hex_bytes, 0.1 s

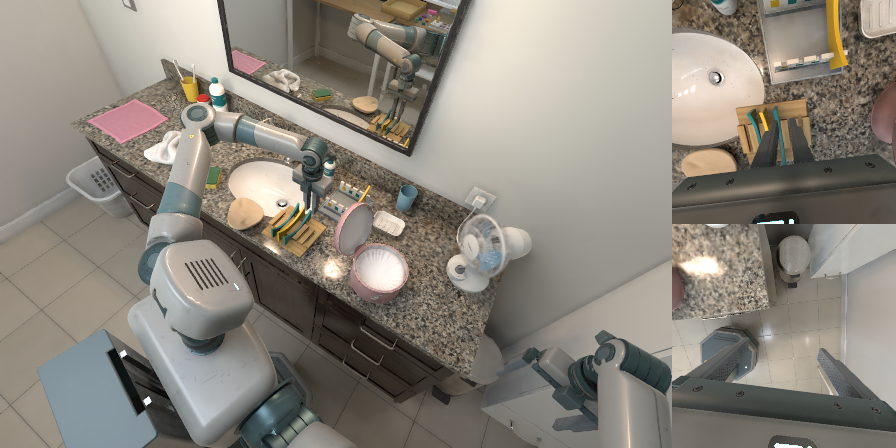R 502 731 113, 0 100 0, 67 0 -74, 128. L 1 879 727, 1 100 0, 84 -1 -54, 20. Base. Camera 984, 8 80 60, 99 -10 0

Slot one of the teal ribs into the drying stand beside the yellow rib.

8008008008008008000007DD7EA82F800800800D7D800800800
